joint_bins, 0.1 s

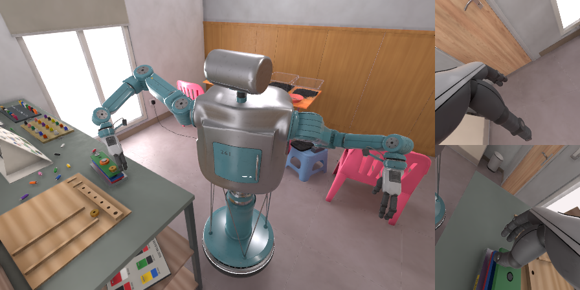R joints 72 126 -81 116 139 -55 -79, 271 -485 83, 0 0 -100, 65 76 0, 34, tips 15 22 124, 24 71 125, 6 71 126. L joints -42 19 88 124 90 -88 -37, 145 540 49, 0 0 -100, -100 0 0, 96, tips 15 12 123, 21 -106 124, 4 -106 125. Torso joints 217. Base. Camera 837 151 676, -79 -27 -56, -31 95 -1

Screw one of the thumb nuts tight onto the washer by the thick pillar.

128 128 131 127 129 124 128 90 128 128 128 128 129 128 128 128 128 128 128 128 128 128 128 128 255 128 128 128 128 128 128 128 128 128 128 128 128 128
